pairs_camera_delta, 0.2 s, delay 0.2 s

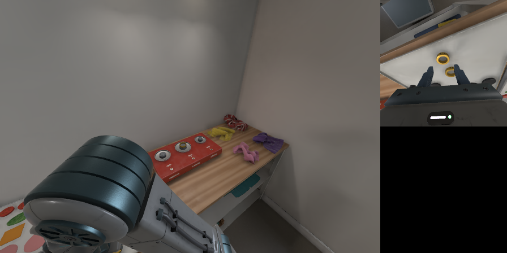R -300 464 498, -9 63 77, -96 15 -24, 52. Base. Camera 711, 0 -86 -51

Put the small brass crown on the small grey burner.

position x=+1 y=+11 z=+5 rotation rx=-0.3 ry=-0.2 rz=+0.3 | base forward=+0 left=+0 turn_left=+0.0
